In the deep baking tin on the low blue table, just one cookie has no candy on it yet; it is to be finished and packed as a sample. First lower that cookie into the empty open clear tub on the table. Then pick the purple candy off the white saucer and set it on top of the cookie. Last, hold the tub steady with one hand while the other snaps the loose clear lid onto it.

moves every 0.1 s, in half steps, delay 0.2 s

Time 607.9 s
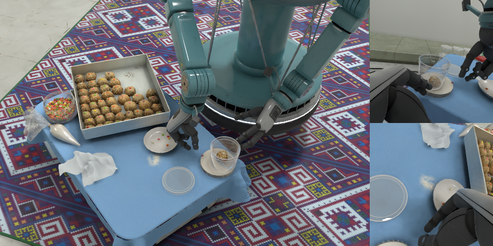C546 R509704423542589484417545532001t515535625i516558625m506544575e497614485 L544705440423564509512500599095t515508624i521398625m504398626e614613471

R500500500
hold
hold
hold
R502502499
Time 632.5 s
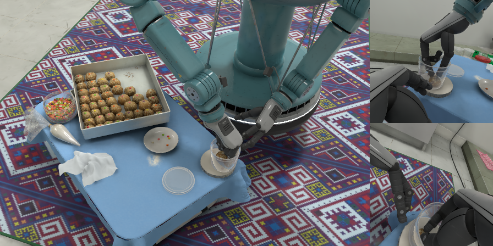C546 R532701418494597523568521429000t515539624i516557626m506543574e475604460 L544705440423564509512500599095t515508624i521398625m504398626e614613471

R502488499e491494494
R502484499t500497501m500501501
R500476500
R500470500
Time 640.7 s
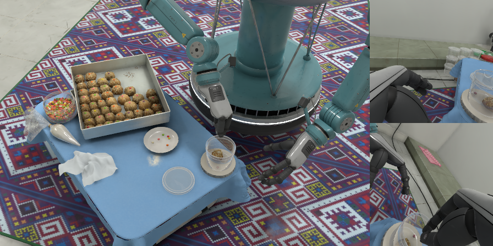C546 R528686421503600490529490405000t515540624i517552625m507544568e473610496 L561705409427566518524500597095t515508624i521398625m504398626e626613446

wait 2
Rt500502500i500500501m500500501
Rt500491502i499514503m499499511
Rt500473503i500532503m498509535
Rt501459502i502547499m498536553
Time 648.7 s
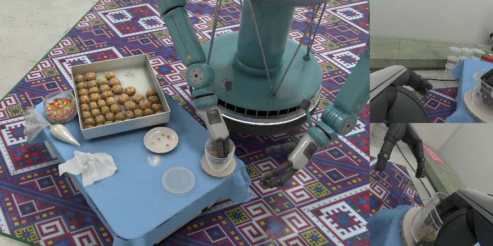C546 R528707420504599487529486405029t515525624i521569625m504569625e490614494 L561705408427566518524500597095t515508624i521398625m504398626e626613446

hold
hold
hold
hold
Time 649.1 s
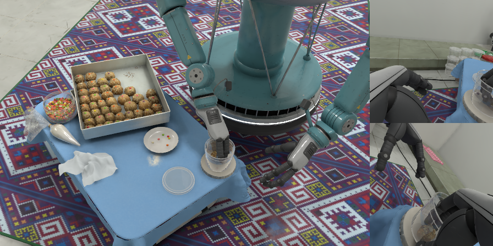C546 R528707420504599487529486405030t515525624i521569625m504569625e490614494 L561705408427566518524500597095t515508624i521398625m504398626e626613446

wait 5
Ri499497499
hold
hold
hold
hold
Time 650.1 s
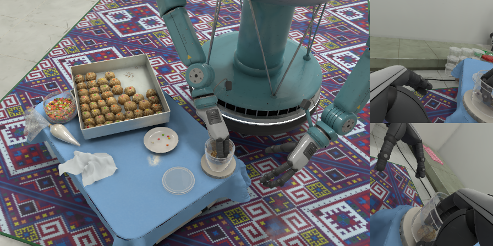C546 R528707420504599487529486405030t515525624i521569625m504569625e490614494 L561705408427566518524500597095t515508624i521398625m504398626e626613446

hold
hold
hold
hold
hold
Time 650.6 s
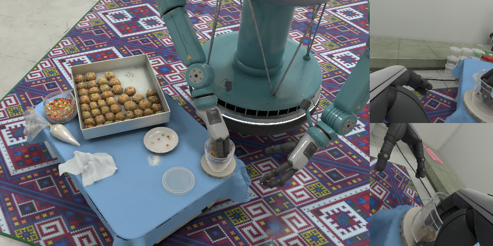C546 R528707420504599487529486405030t515525624i521569625m504569625e490614494 L561705408427566518524500597095t515508624i521398625m504398626e626613446

Ri500498500
hold
hold
hold
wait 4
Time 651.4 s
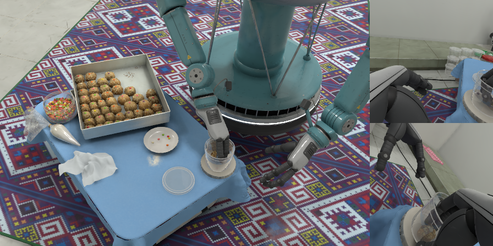C546 R528707420504599487529486405030t515525624i521569625m504569625e490614494 L561705408427566518524500597095t515508624i521398625m504398626e626613446

hold
hold
hold
R500502500
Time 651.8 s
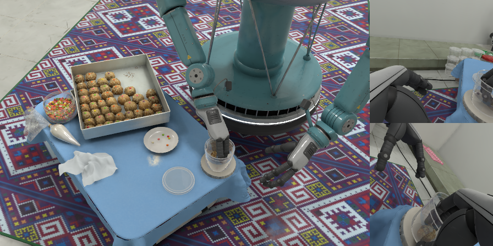C546 R528707420504599487529486405030t515525624i521569625m504569625e490614494 L561705408427566518524500597095t515508624i521398625m504398626e626613446

R500502500501500502500m500498499
R500502500503500500500e486498488
R499502498504500502500e484498485
R499504498504500502500
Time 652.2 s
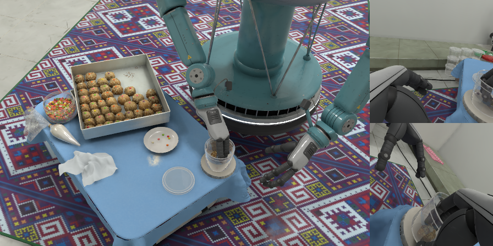C546 R528707420504599488529487405030t515525624i521569625m504569625e489614494 L561705408427566518524500597095t515508624i521398625m504398626e626613446

hold
hold
hold
hold
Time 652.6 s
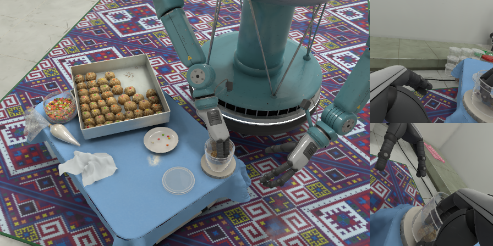C546 R528707420503599489529489405030t515524624i521569625m504569625e488614492 L561705408427566518524500597095t515508624i521398625m504398626e626613446

hold
hold
hold
hold
Ri500497499
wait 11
Rm501499500
hold
hold
hold
hold
hold
hold
hold
hold
R500500500t501505500
hold
R500498500
R500496500502500499500t501505499
R500494500
R500494500
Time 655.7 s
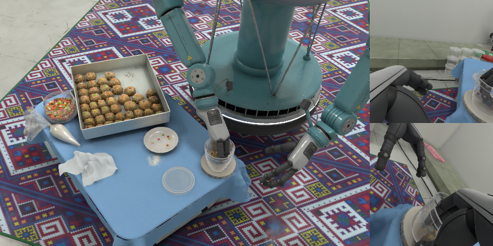C546 R528707420503599489529489405030t516525625i521569625m505569625e487614492 L561705408427566518524500597095t515508624i521398625m504398626e626613446

hold
Rt500504499
hold
hold
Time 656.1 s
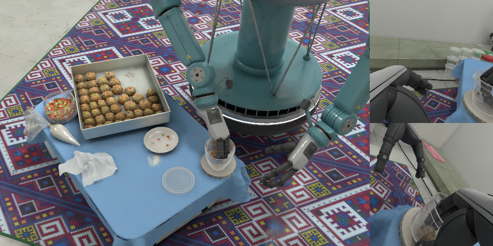C546 R528706420503599490529489405029t516525624i521569625m505569625e486613492 L561705408427566518524500597095t515508624i521398625m504398626e626613446

Ri500498500
hold
hold
Rm500498499
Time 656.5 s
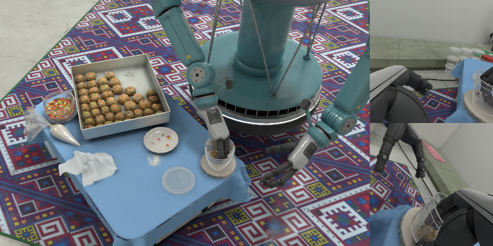C546 R528706420503599490529489405030t516525624i521569625m505569625e486613492 L561705408427566518524500597095t515508624i521398625m504398626e626613446

hold
hold
hold
Rm500498500
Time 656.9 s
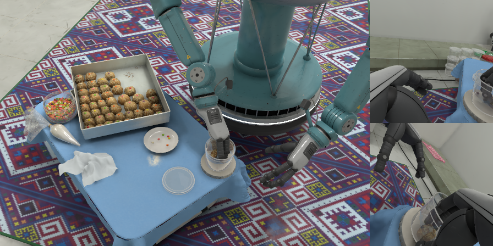C546 R528706420503599490529489405030t516525624i521569625m504569625e486613492 L561705408427566518524500597095t515508624i521398625m504398626e626613446

hold
hold
hold
hold
hold
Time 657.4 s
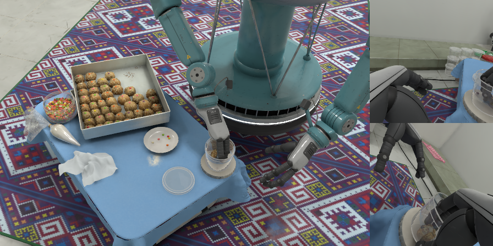C546 R528706420503599490529489405030t516525624i521569625m504569625e486613492 L561705408427566518524500597095t515508624i521398625m504398626e626613446

hold
hold
hold
hold
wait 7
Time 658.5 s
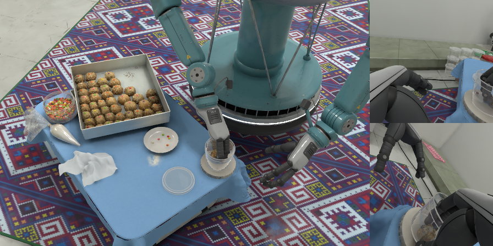C546 R528706420503599490529489405030t516525624i521569625m504569625e486613492 L561705408427566518524500597095t515508624i521398625m504398626e626613446

R500496500498500501500
R500494500
R500494500
R500494497
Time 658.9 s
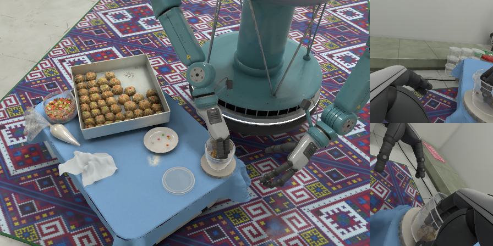C546 R528705420503599489529489405030t516525624i521569625m504569625e486613493 L561705408427566518524500597095t515508624i521398625m504398626e626613446

R500494497
R500496500t500505499i500496499m500497499
hold
hold
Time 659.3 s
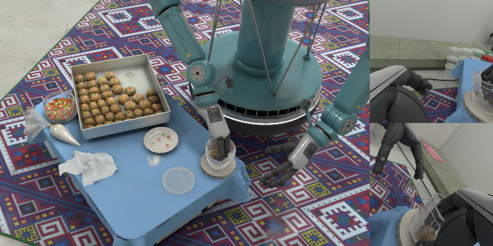C546 R528704420503599489529489405029t516525624i521569625m504569625e485613493 L561705408427566518524500597095t515508624i521398625m504398626e626613446

Ri499497500
hold
hold
Ri500497499
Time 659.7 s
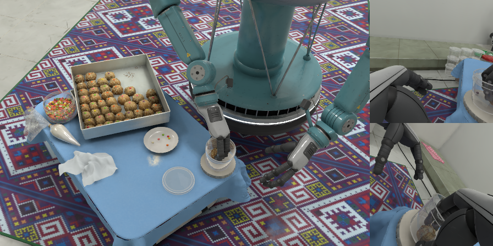C546 R528704420503599489529489405029t516525624i521568625m504569625e485613493 L561705408427566518524500597095t515508624i521398625m504398626e626613446

Rt499505499
Rm500498500
hold
Rt500505499
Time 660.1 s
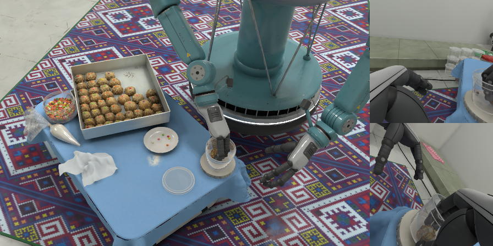C546 R528704420503599489529489405029t516525624i521568625m504569625e485613493 L561705408427566518524500597095t515508624i521398625m504398626e626613446

Rm500498499
R501502502
R500504503
R498506507
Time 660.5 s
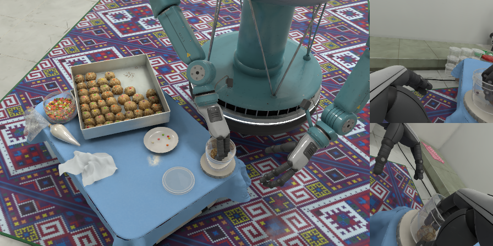C546 R528704420503599489529489405029t515525624i521568625m504569625e485613493 L561705408427566518524500597095t515508624i521398625m504398626e626613446

R497508510
R497506512
R497504512
R497504512
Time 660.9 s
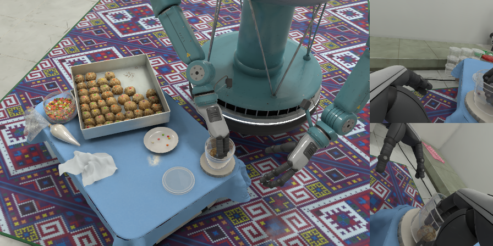C546 R527705421503599489529489405029t515525624i521568625m504569625e486613494 L561705408427566518524500597095t515508624i521398625m504398626e626613446

R498504511t501505499
R499502508
R499502506
R500504503
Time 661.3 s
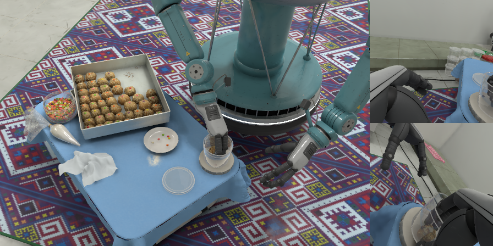C546 R527706424503599489529489405029t515525624i521568625m504569625e486613496 L561705408427566518524500597095t515508624i521398625m504398626e626613446

R500504500
hold
R499502498
R500502500t500506499
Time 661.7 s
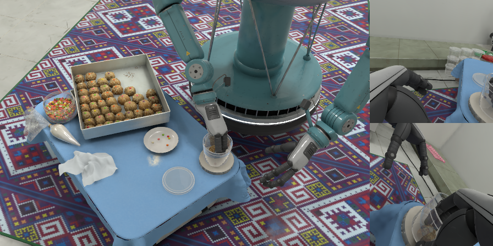C546 R527707424503599489529489405029t516525624i521568625m504569625e487613496 L561705408427566518524500597095t515508624i521398625m504398626e626613446

Ri500498500
hold
hold
Ri500497499
hold
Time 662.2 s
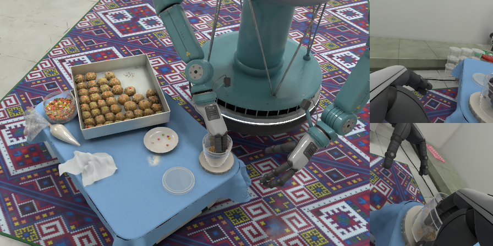C546 R527707424503599489529489405031t516524625i522569625m504570625e487613496 L561705408427566518524500597095t515508624i521398625m504398626e626613446

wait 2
Rt500505499
Rt500502500i500499500m500499500
Rt500499500i500501500m500501500
Rt500499500
Rt500498500i500502500m500502500
Rt500498500i500502500m500503500
Rt500496500i500504500m500504500
hold
Ri500502500
hold
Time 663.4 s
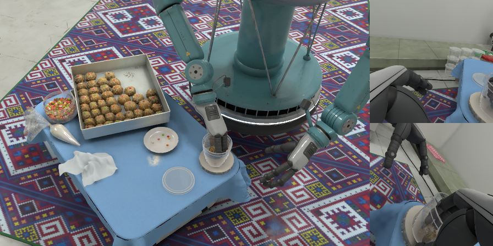C546 R527707424503599489529489405037t516521624i522572625m504573625e487613496 L561705408427566518524500597095t515508624i521398625m504398626e626613446

hold
Ri500501500
hold
hold
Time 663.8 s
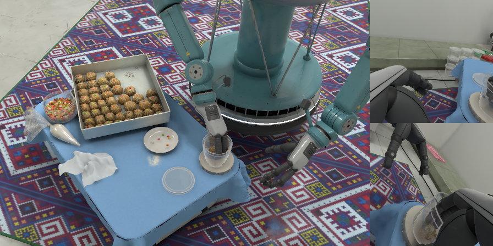C546 R527707424503599489529489405040t516519624i522574625m504574625e487613496 L561705408427566518524500597095t515508624i521398625m504398626e626613446

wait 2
R498498501496500498500t500497500i500503500m500503500
R496498501492500496500
R497498500488500497500
R498502501488500497500
R500504503490500497500
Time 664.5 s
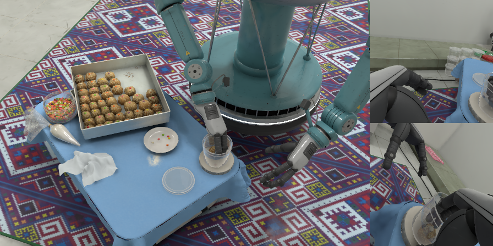C546 R526706424504599485529485406045t515517624i522577625m504577625e491614500 L561705408427566518524500597095t515508624i521398625m504398626e626613446

R499506506493500498500
R499506506494500499500
R499506506
R500504503
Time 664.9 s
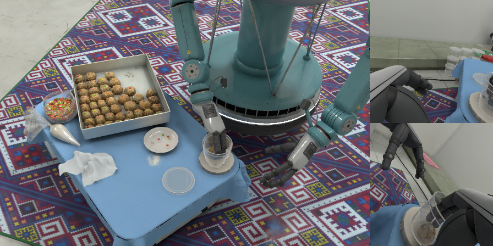C546 R526707424507598479529478407046t515517624i522577625m504577625e502613503 L561705408427566518524500597095t515508624i521398625m504398626e626613446

R500502503e513498501
R499502506e511498505
R499500508
R498500507
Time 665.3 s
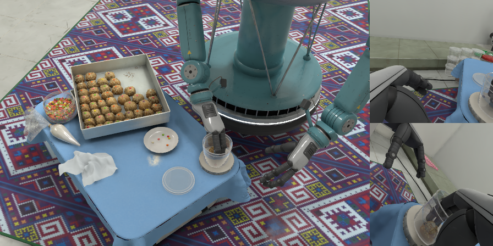C546 R526708425506597478529477407046t515517624i522577625m504577625e505613504 L561705408427566518524500597095t515508624i521398625m504398626e626613446

R496500505
R498500504
hold
hold
